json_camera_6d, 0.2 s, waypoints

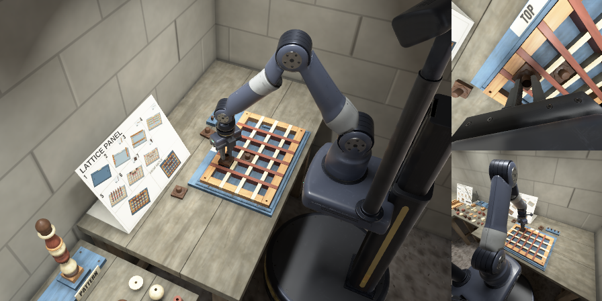R 1 16 1541, 1 68 73, 83 -42 37, 21. Base. Camera 1227, -1 -68 -73
{"arm": {"position": [0.001, 0.016, 1.541], "rotation": [-0.560, -0.604, 0.567, 0.828, -0.417, 0.375], "gripper": 0.021}, "base": [0.000, 0.000, 0.000]}

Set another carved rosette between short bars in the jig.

{"arm": {"position": [0.001, 0.020, 1.544], "rotation": [-0.560, -0.604, 0.567, 0.828, -0.417, 0.374], "gripper": 0.000}, "base": [0.000, 0.000, 0.000]}
